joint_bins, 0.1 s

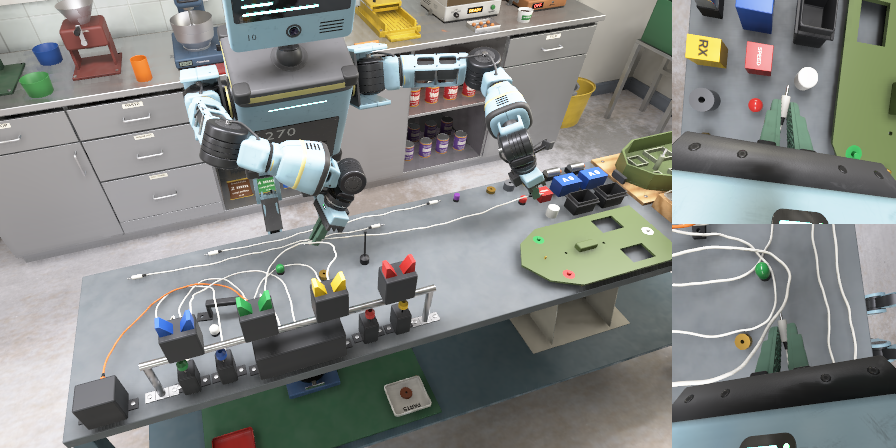R joints 128 0 -114 87 -80 96 -10, 461 -46 71, 2 -48 -87, -100 -4 0, 10. L joints 134 73 -122 91 -114 83 -74, 486 609 73, 6 48 -87, 99 -10 1, 9. Torso joints 425. Base. Camera 1312 -228 952, -70 20 -69, 30 95 -3

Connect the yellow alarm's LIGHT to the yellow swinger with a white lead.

136 131 134 131 131 134 121 0 135 130 134 130 130 138 118 0 128 128 128 128
